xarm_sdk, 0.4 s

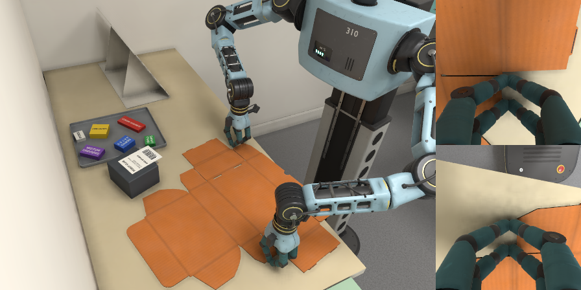R 274 -207 14, 0 1 -100, 1 100 1, 0, tips 18 -4 130, 19 7 130, -19 6 130, -19 -6 130. L 491 221 14, 0 0 -100, 0 100 0, 0, tips 18 4 130, 19 -6 130, -19 -5 130, -19 5 130. Base. Camera 966 541 858, -48 -59 -65, -79 61 3
right.set_servo_cartesian([274.3, -206.7, 14.3, 179.6, -0.1, 179.5])
right.set_gripper_position(0)
right.move_thumb(18.5, -4.4, 130.3)
right.move_index(18.6, 6.9, 130.5)
right.move_middle(-18.6, 5.9, 130.3)
right.move_ring(-18.6, -5.8, 130.2)
left.set_servo_cartesian([491.1, 221.5, 14.1, -179.8, 0.1, 179.7])
left.set_gripper_position(0)
left.move_thumb(18.5, 4.0, 130.1)
left.move_index(18.6, -6.0, 129.9)
left.move_middle(-18.6, -4.9, 129.9)
left.move_ring(-18.6, 5.2, 129.9)
base.move(0.0, 0.0, 0.0)

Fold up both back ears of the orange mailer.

right.set_servo_cartesian([292.4, -210.4, 46.3, 178.4, 0.1, 179.5])
right.move_thumb(18.5, 11.5, 121.3)
right.move_index(18.6, -17.1, 116.4)
right.move_middle(-18.6, -17.0, 116.3)
right.move_ring(-18.6, 17.1, 116.2)
left.set_servo_cartesian([491.9, 223.0, 22.3, -177.1, 0.2, 179.7])
left.move_thumb(18.5, 3.0, 129.1)
left.move_index(18.6, -4.3, 129.0)
left.move_middle(-18.6, -4.1, 129.0)
left.move_ring(-18.6, 4.4, 129.1)
base.move(-0.1, 0.0, 0.0)
